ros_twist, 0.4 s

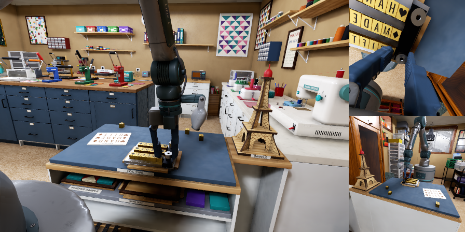R 471 -73 63, 3 -6 -100, 32 -95 7, 32. Base. Camera 11 -259 340, 89 35 -30, 38 -92 3

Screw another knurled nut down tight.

twist: {linear: {x: 0.010, y: 0.000, z: 0.002}, angular: {x: -0.02, y: -0.01, z: 0.61}}
gripper: {position: 0.029}
cmd_vel: {linear: {x: 0.000, y: 0.000}, angular: {z: 0.000}}
